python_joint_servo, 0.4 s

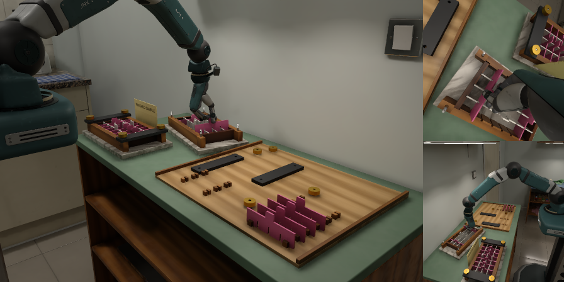R joints -16 56 75 44 -143, 677 139 907, 63 -20 -75, -69 30 -66, 0, tips 36 58 116, 20 44 119, 5 40 110. Torso joints 703. Base. Camera -95 -826 1254, 58 74 -33, 78 -62 -1
arm.servo_j([-0.273, 0.976, 1.316, 0.760, -2.498])
arm.gripper.move(0.000)
arm.move_thumb(0.036, 0.058, 0.116)
arm.move_index(0.020, 0.044, 0.119)
arm.move_middle(0.005, 0.040, 0.110)
torso.move(0.703)
base.move(0.000, 0.000, 0.000)

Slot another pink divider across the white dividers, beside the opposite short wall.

arm.servo_j([-0.275, 0.974, 1.327, 0.750, -2.495])
arm.move_thumb(0.030, 0.060, 0.116)
arm.move_index(0.020, 0.042, 0.118)
